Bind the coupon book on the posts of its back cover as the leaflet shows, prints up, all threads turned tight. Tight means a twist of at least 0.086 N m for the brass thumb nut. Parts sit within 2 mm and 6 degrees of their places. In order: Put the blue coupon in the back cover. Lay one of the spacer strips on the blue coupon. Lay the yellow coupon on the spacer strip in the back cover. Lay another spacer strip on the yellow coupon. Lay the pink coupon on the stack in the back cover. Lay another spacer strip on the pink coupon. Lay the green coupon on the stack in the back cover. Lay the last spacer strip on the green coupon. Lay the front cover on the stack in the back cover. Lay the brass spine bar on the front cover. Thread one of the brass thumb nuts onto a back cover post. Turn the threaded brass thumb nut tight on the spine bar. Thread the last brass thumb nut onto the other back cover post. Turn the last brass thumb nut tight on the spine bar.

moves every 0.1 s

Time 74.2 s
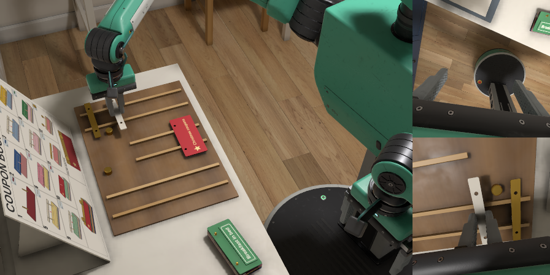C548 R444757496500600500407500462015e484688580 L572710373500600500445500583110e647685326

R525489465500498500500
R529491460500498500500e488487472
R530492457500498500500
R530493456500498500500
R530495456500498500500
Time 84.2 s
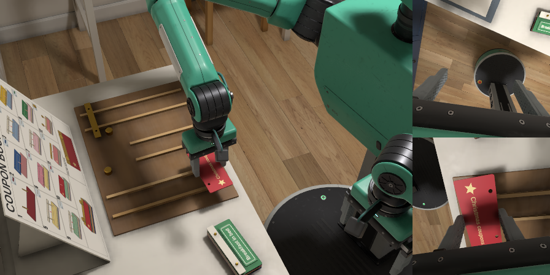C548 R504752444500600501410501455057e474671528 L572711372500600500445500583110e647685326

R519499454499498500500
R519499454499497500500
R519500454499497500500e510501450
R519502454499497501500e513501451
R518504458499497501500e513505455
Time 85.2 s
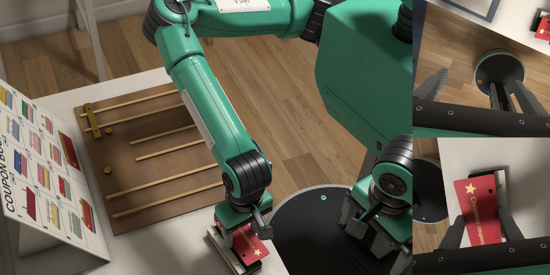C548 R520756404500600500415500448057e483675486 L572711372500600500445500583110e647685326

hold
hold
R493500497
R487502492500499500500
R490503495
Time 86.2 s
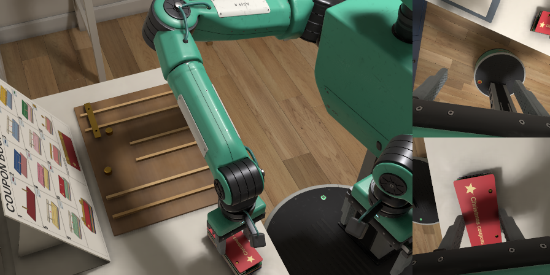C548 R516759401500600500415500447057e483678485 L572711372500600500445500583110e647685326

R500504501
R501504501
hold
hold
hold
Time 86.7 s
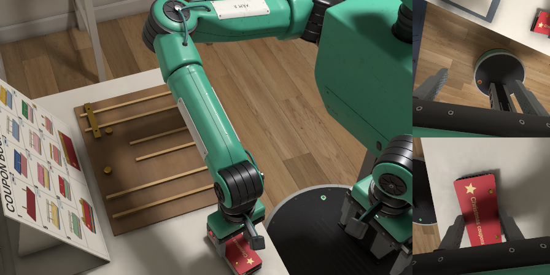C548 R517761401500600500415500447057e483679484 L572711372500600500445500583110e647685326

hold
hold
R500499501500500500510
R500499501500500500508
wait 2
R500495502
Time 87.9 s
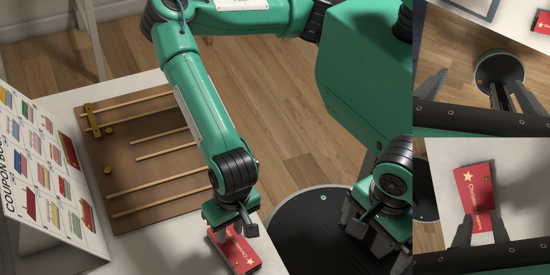C548 R513754406500600500414500449030e481675490 L572711372500600500445500583110e647685326

R469491534500502500500e487495538
R467493537500502500500e488496540
R467495537500502500500e489499541
R466496537500502500500e491501542
R465497538500502500500
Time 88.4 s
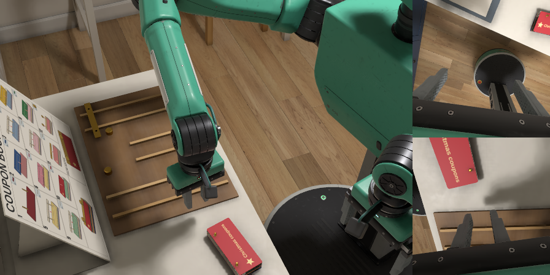C548 R494751425500600500412500452030e475673514 L572711372500600500445500583110e647685326

R466498539501502500500
R466498538501502500500
R466498537500502500500
R466499538500502500500e500504538
R466499538e502503536
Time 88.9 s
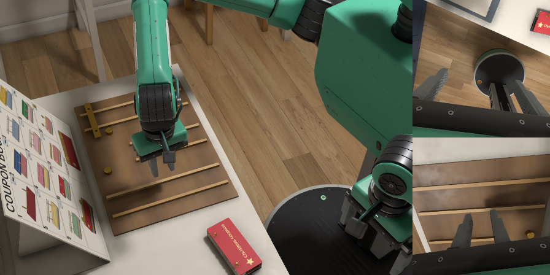C548 R475750446500600500411500455030e473676537 L572711372500600500445500583110e647685326

R466499537500502501500e503506534
R466500537e504507533
R466501538501502500500
R466501538501502500500
R466502537500502500500
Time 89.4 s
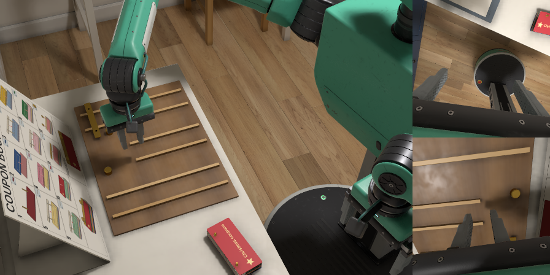C548 R455751467500600500409500458030e476680556 L572711373500600500445500583110e647685326

R466502537500502500500
R466503537500502500500e506506521
R466504537500502500500e506504518
R468504535500502501500
R471505532501502501500
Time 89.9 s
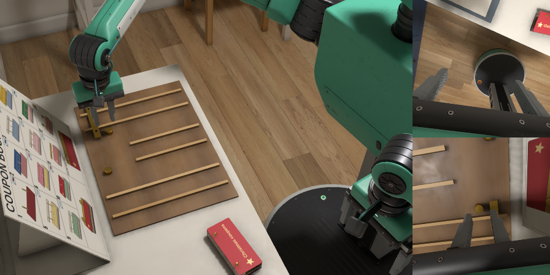C548 R436753487500600499408500462030e479684569 L572711373500600500445500583110e647685326

R477507527501502500500
R483508519500502500500
R490506510
R497502504500501501500
hold
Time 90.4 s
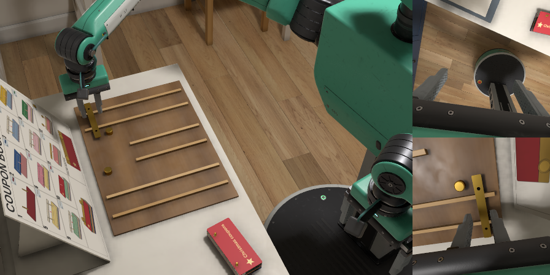C548 R427757496500600500407500464030e480687572 L572711373500600500445500583110e647685326

hold
hold
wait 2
R502499499
hold
hold
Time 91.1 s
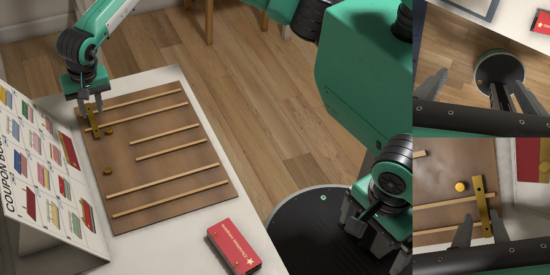C548 R428756495500600500407500464030e480687572 L572711373500600500445500583110e647685326

hold
R499507500
R498514500500499500500
R498513500
R500509500
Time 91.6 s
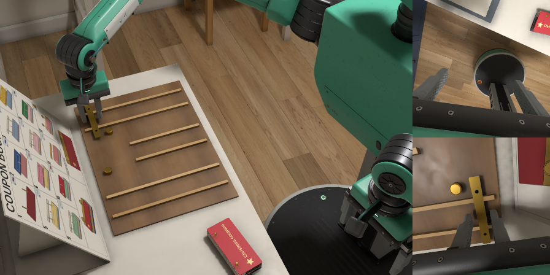C548 R427761495500600500407500464030e479689571 L572711373500600500445500583110e647685326

R501505501
hold
R501500500
R501500500500500500478
R501499500
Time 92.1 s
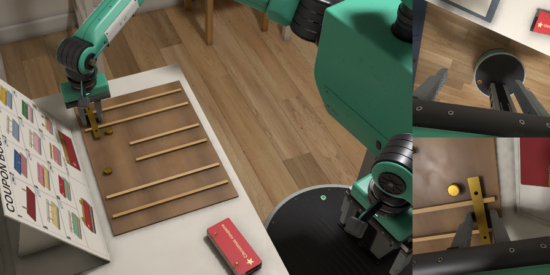C548 R427763495500600500407500464024e479690571 L572711373500600500445500583110e647685326

hold
hold
R501498500
R501494500
R502489499
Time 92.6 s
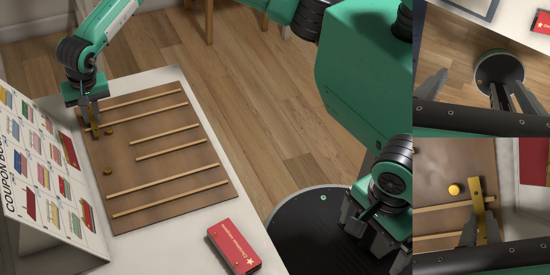C548 R427762495500600500407500464015e479689571 L572711373500600500445500583110e647685326

R507486494e499492495
R513486487500499500500
R520487477500498500500
R526489469500498500500
R531491465500498500500
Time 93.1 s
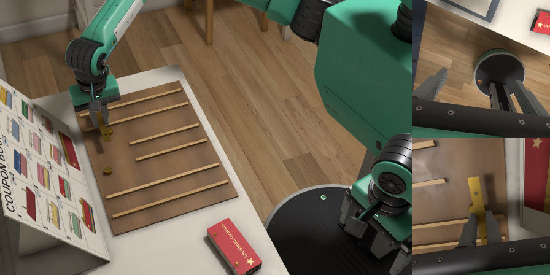C548 R437755483500600500408500461015e478685567 L572711373500600500445500583110e647685326

R533492463500498500500e493491477
R533493463500498500500e493490474
R533494462500498500500e493491472
R534495462499498500500e493493470
R533496462499498500500e494493469
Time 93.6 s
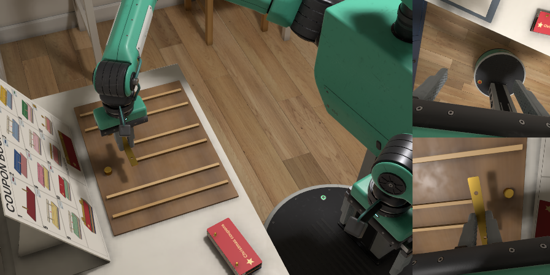C548 R455752462500600500409500458015e475680554 L572711373500600500445500583110e647685326

R533497463500498500500e495493467
R533497463
R534497462500498500500
R533498462
R533498463499498500500e500494460
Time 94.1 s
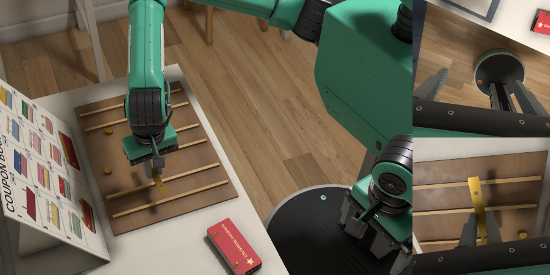C548 R473752440500600501411500455015e473677534 L572711372500600500445500583110e647685326

R533498463
R533499463500498500500
R533500463500498499500
R533500462499498500500
R532501462499498500500e509500456
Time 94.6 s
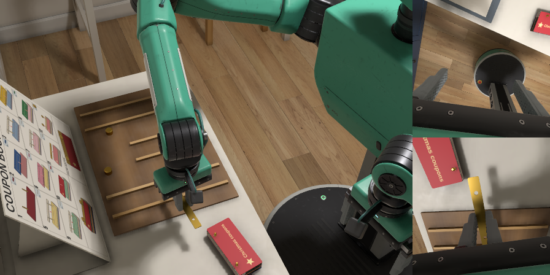C548 R491752419500600500413500451015e475675511 L572711372500600500445500583110e647685326

R532502463e511500457
R532502464499498500500e513502457
R530503466
R527505470500498500500
R520506479500498500500
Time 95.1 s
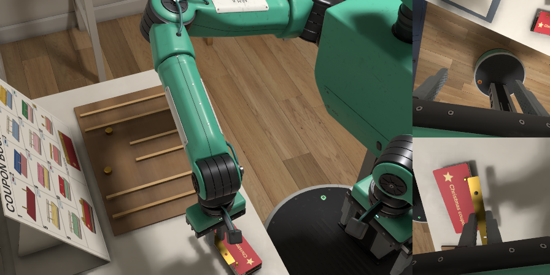C548 R508754400500600501414501448015e482676488 L572711372500600500445500583110e647685326

R513507487499498500500
R507504494
hold
hold
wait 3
R499499502
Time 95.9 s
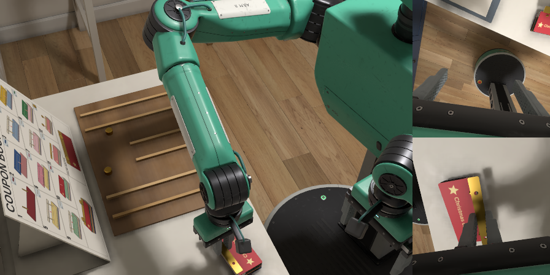C548 R510756397500600500415500447015e483678484 L572711372500600500445500583110e647685326

hold
hold
R500499502
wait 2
R505501505
R509503507
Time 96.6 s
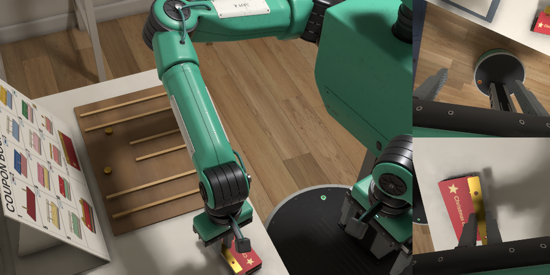C548 R510756398500600500415500447015e483678484 L572711372500600500445500583110e647685326

R506503506
R502502503
R501503501
R500503501
R500504501
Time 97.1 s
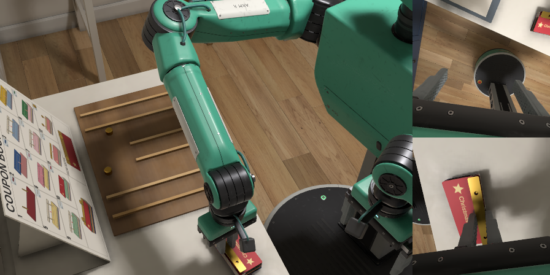C548 R512759399500600500415500447015e483679484 L572711372500600500445500583110e647685326

R500504501
hold
R501500502
hold
hold
